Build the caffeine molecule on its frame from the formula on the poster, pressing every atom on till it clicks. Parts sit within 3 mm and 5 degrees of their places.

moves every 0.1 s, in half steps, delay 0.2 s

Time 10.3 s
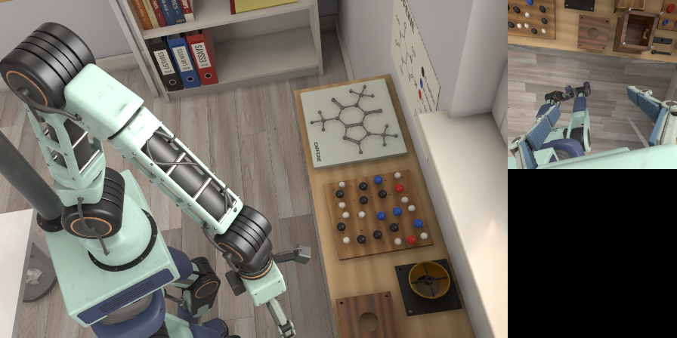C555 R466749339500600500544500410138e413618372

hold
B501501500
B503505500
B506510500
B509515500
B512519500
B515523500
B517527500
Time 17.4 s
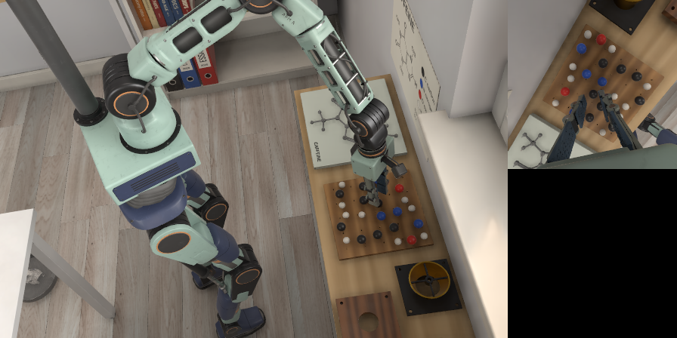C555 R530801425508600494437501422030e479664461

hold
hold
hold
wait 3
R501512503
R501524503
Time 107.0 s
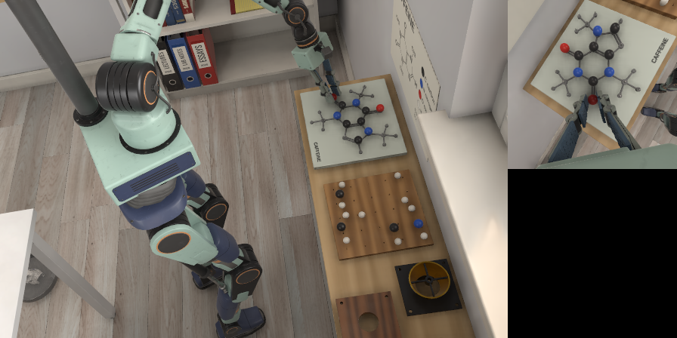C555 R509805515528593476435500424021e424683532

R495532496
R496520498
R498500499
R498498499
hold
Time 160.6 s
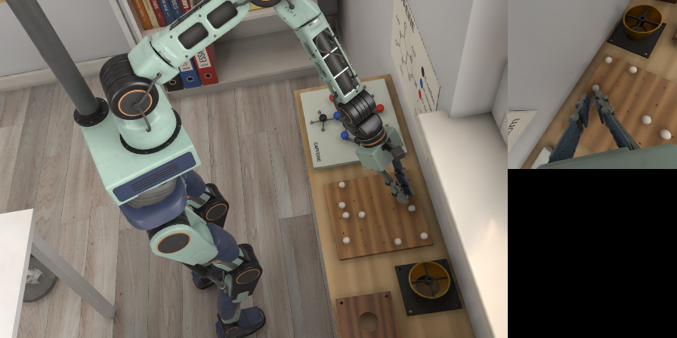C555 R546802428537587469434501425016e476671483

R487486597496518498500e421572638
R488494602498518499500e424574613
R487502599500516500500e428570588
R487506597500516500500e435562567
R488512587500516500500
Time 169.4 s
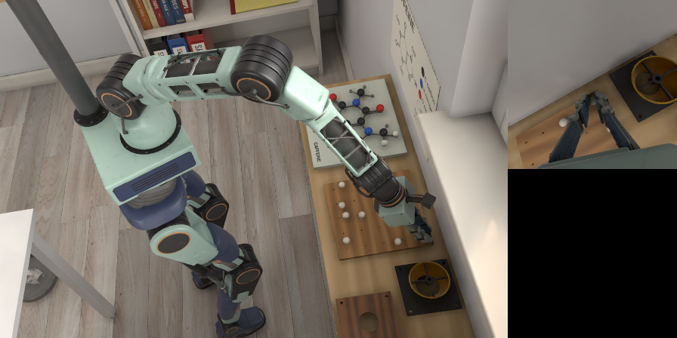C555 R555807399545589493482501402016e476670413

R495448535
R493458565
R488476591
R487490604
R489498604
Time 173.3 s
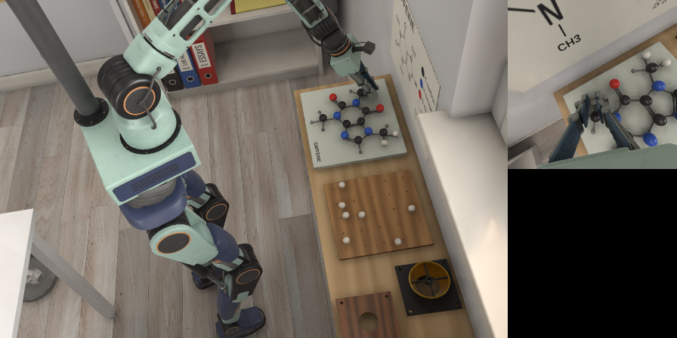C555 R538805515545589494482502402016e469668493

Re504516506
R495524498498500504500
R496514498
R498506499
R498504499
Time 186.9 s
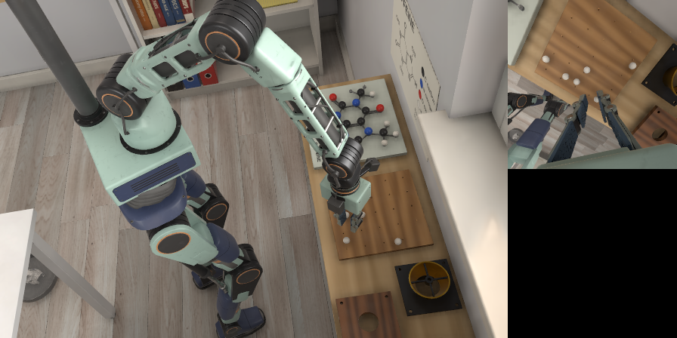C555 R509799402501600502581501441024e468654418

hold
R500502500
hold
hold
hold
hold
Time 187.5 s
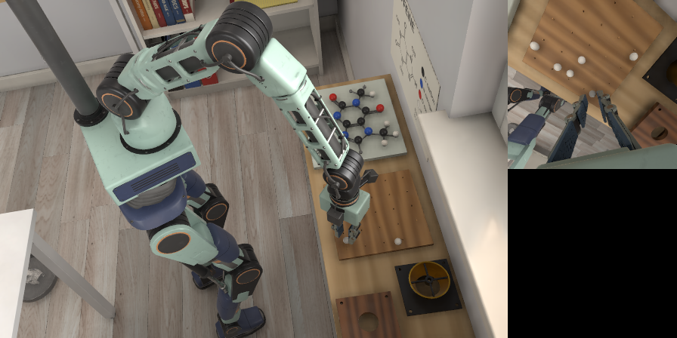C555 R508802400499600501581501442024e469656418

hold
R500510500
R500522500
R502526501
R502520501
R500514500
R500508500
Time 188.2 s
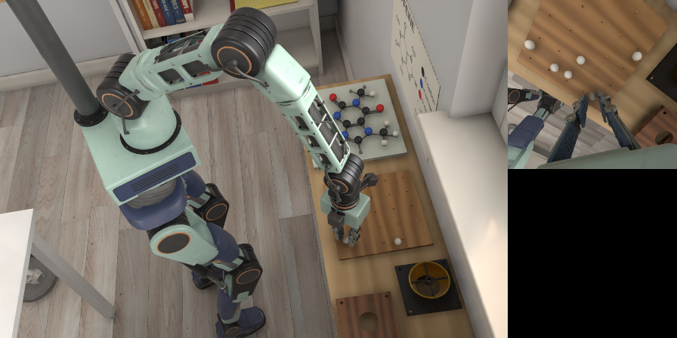C555 R508807400499600501581501442024e472659417

hold
hold
R500500500500500500476
hold
hold
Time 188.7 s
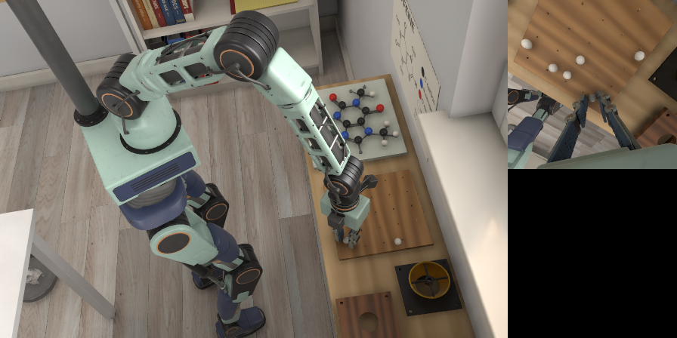C555 R508808400499600501581501442023e472660417

hold
hold
hold
hold
hold
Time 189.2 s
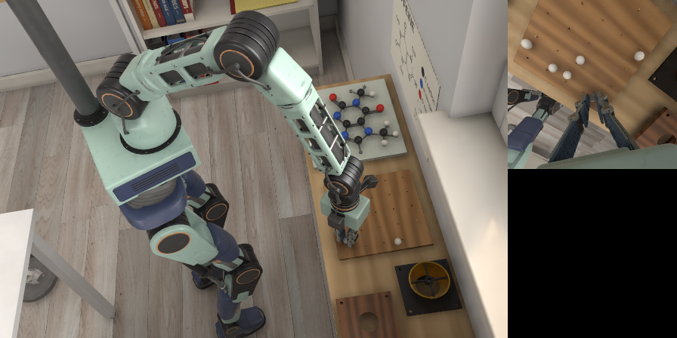C555 R508808400499600501581501442015e472660417

R500490500
R501476503
R503458517500502500500
R507448534500504500500
R514456563500506500500
R520474588500508500500
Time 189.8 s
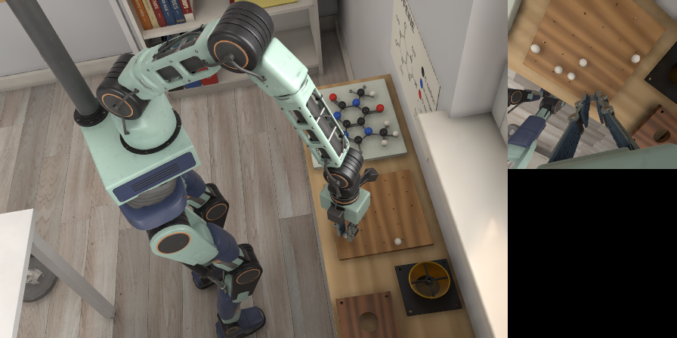C555 R509800404500600501580501440015e469654421

R523490600499510502500
R523498602500510500500
R523502602500510500500
R523500602500512500500
R523500602502510501500e508506576
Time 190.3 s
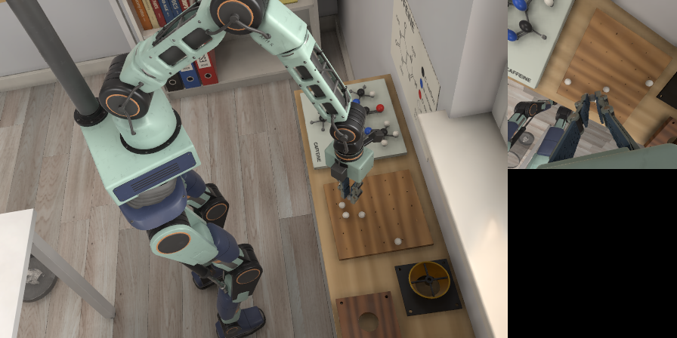C555 R514796430500600501575501434015e472651440

R523500602503510499500e505508572
R523500600501510498500e502508569
R523500602500510500500e500510570
R524500603500510500500e499514567
R524500603501510498500
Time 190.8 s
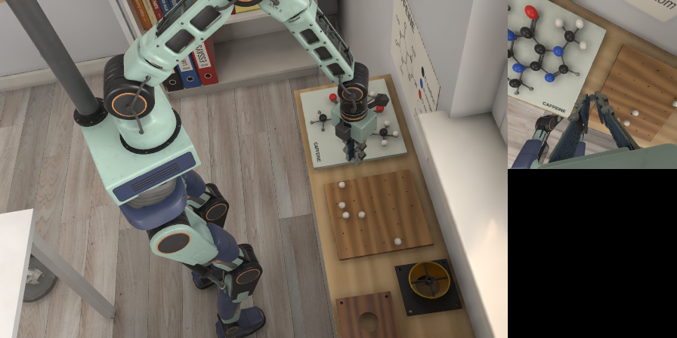C555 R520796457499600501568501426015e473653460

R523500602501510498500
R522500599500510500500
R523500602500510500500
R524500605501510498500
R521500601501510498500
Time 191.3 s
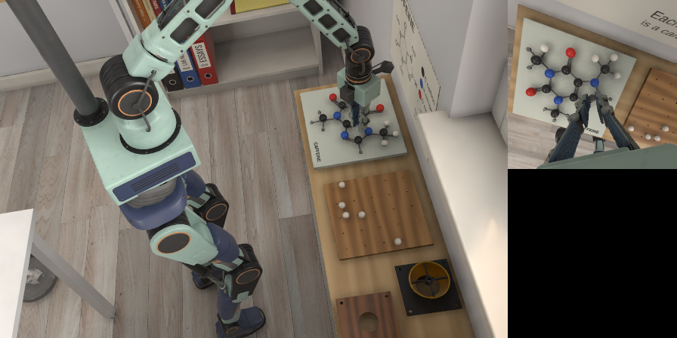C555 R526796485499600500560501420015e471659478

R521500601502510501500
R524502605502510501500
R522504599501510498500
R520508588501510498500
R516514573501508498500
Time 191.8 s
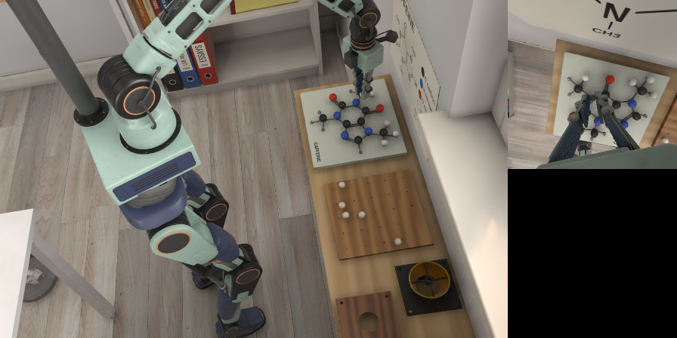C555 R532796513499600500552501415015e470669492

R509518548
R505516524
R503510508
R502504501
hold
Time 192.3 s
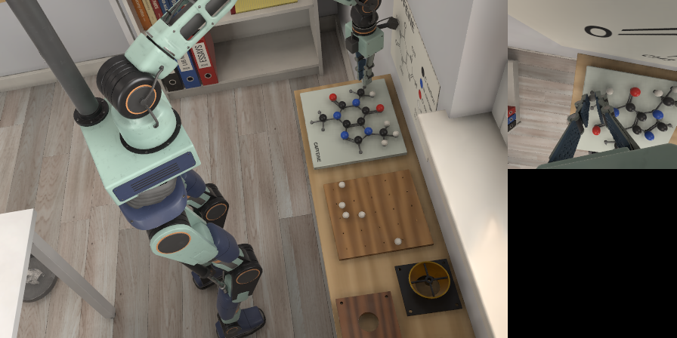C555 R534800524500600501549501413015e470677498

hold
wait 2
R500500500499502502500
hold
R500500500500500500500
hold
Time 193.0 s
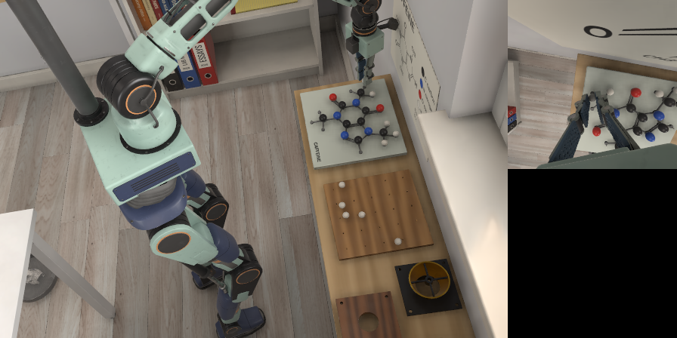C555 R534800524499600500548501412015e470678497

hold
R500508500
R500516500
R500520500
R500518500
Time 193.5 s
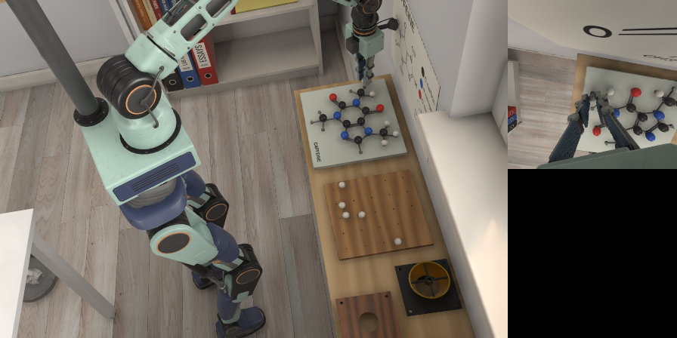C555 R534801524499600501549501413015e470678497

R498520499
R496522498
R496522498
R495528498
hold
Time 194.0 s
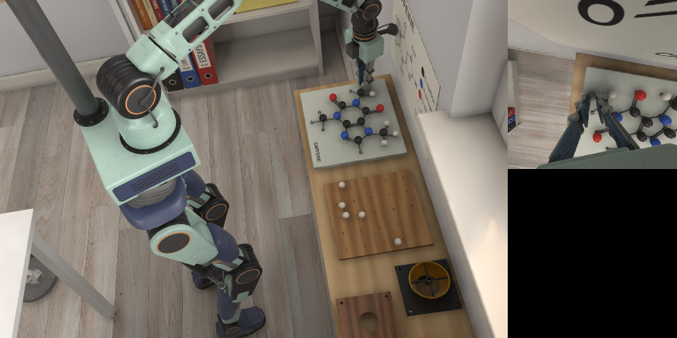C555 R534805524500600501549501413015e471681498

hold
R497516497
R498506499
hold
R498504499
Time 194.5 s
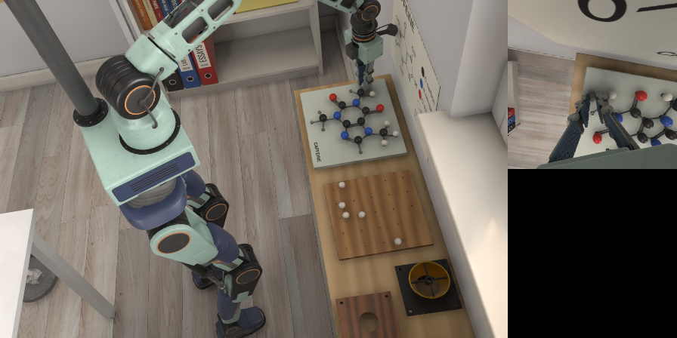C555 R534805525500600501549501413015e471681498

hold
hold
R500500500
R500496500
R500494500
hold
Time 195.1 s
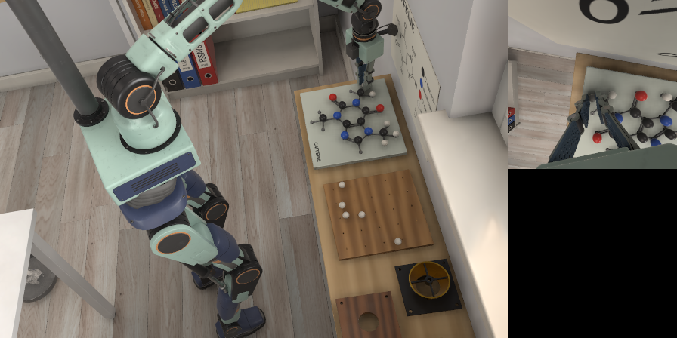C555 R534805525500600501549501413015e471681498

hold
R500494500500500500510
R500494500500500500509
hold
hold
R500496500
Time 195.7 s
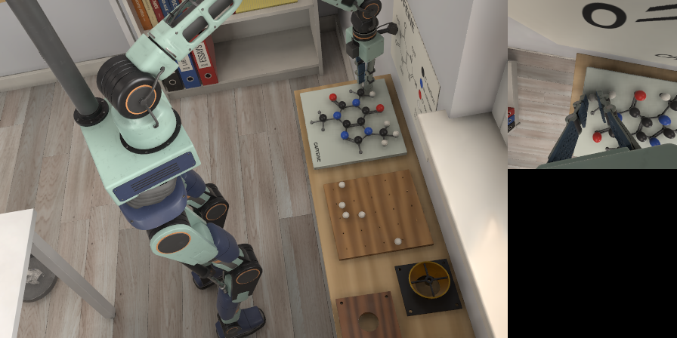C555 R534804525500600500549500413024e471680498

R500484500
R498472486500502500500
R493468462500506500500
R491474432500510500500
R488484409502512501500e500452465
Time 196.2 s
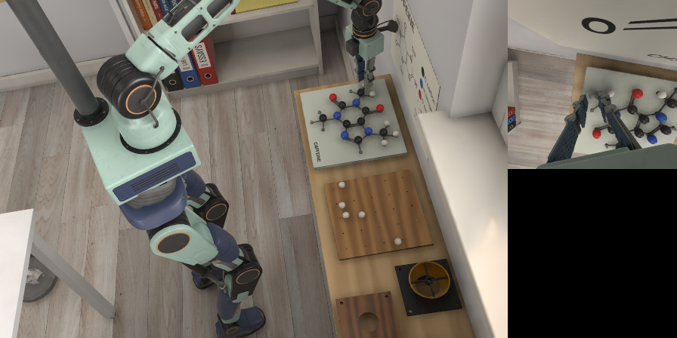C555 R534800522500600500548500412024e470675496

R486494398501514503500
R485498395499514502500
R485500397498514499500
R485500395498516499500
R485500395499516502500
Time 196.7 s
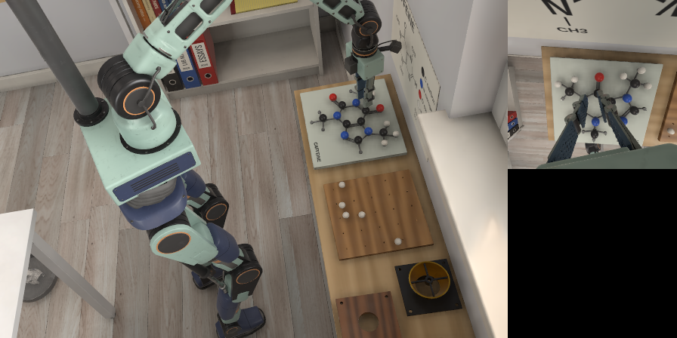C555 R530797497500600501537501407024e471663485

R485500395499514502500
R485500397500514500500
R483500396500514500500
R484500392499514502500
R485500397499514502500
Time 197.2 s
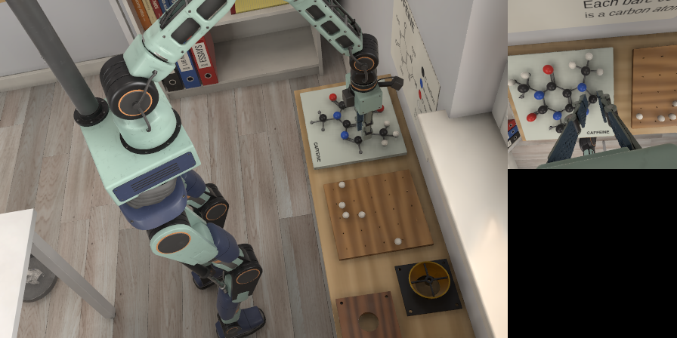C555 R526797469500600502523501403024e474657469

R486500398498516499500
R484500394498516499500
R483502396499514502500
R485502397500514500500
R486506404500514500500
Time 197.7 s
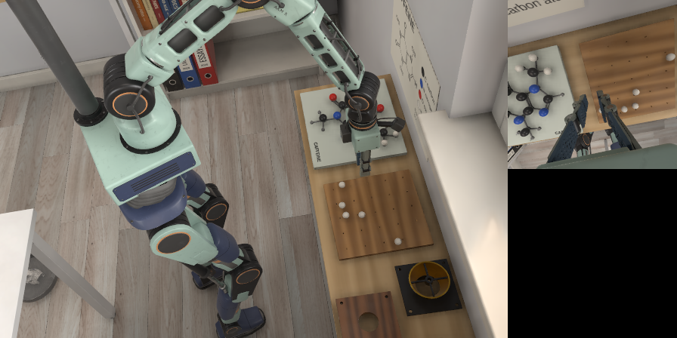C555 R522797440500600501509501400024e475655452

R486512413500512500500
R490518439499508502500e509518469
R497520468e509516489
R499516488498502499500e508512497
R500508496
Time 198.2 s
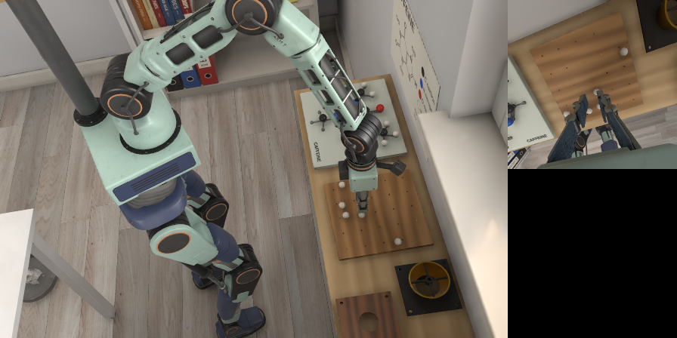C555 R520800418499600502499502400024e477658441

hold
hold
hold
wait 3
R500510500
R500522500
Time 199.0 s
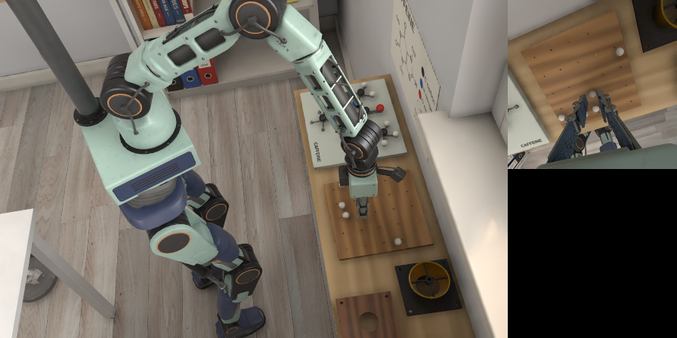C555 R520802417500600501499501400024e477659441

R500526500
R500522500
R500514500
R500508500
R500504500
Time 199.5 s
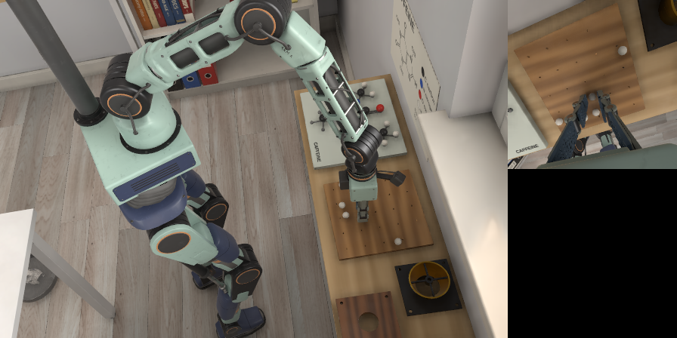C555 R520807417500600501499501400024e480663439

hold
R498500499500500500476
hold
R500500500
hold
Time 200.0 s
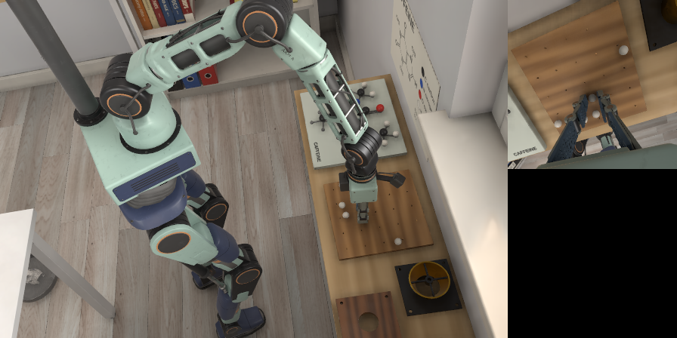C555 R519808417500600501499501400019e480663439

hold
hold
hold
hold
R500488500
R500474504
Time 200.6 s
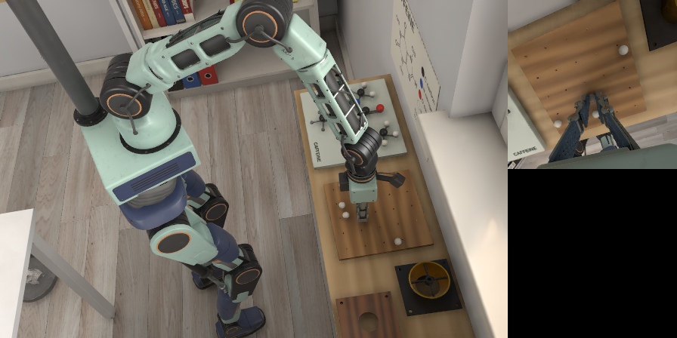C555 R520808417500600501499501400016e480663439

R501458518
R502450534
R503458563
R504476589
R506490605
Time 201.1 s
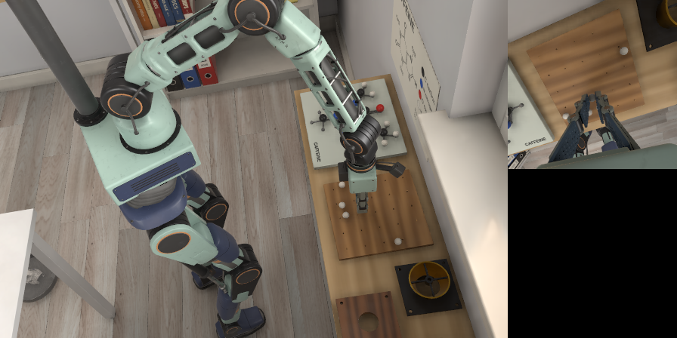C555 R520798423500600501498501400016e475655446

R507496608
R506498605
R506500605
R506502604
R506500605
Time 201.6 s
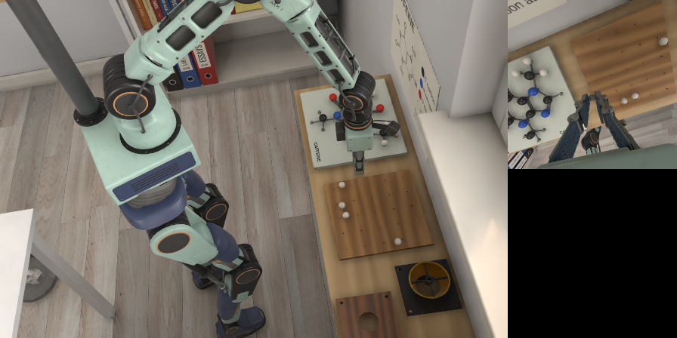C555 R521796451500600501499501400016e473654464

R505500603
R504500605
R505502607
R506500605e480520564
R506500605
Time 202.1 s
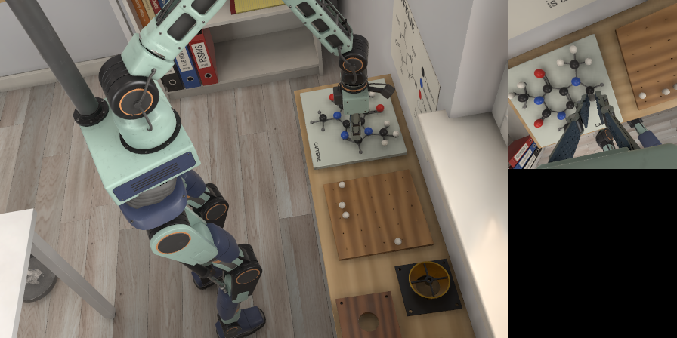C555 R522796479500600501499501400016e468657482

R504500605
R506500605
R506504599
R505510592
R502514575
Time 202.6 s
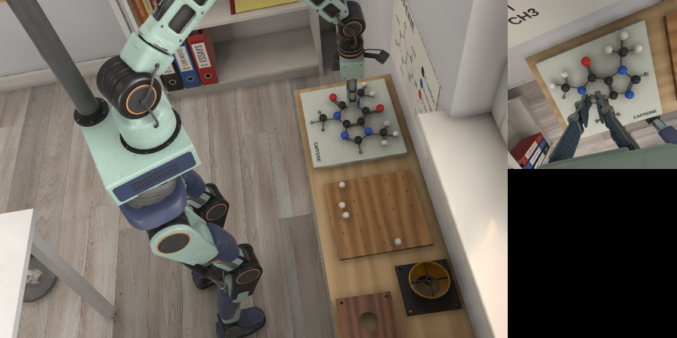C555 R523796508499600500498500400016e463664497

R500516548
R500516524
R503512508
hold
hold
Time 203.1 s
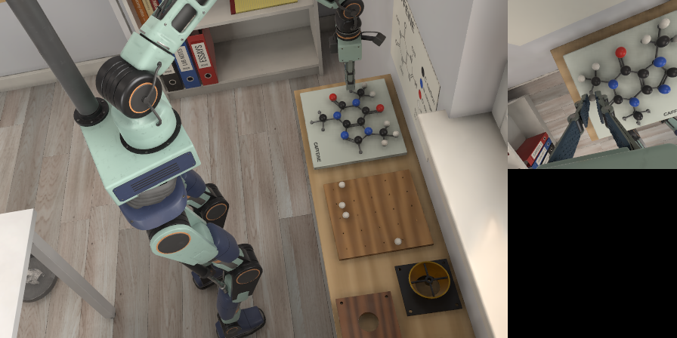C555 R523800522499600501498500400016e463671503

hold
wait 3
R500508500
R500514500
R500518500
R499516502
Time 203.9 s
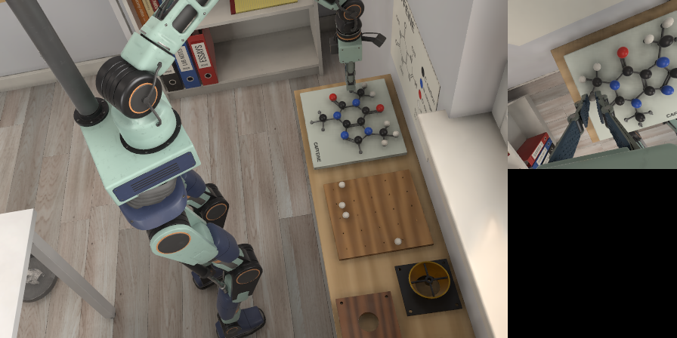C555 R523802522499600501498501400016e463672503

R498518499
R496520498
R496520498
R495526496
hold
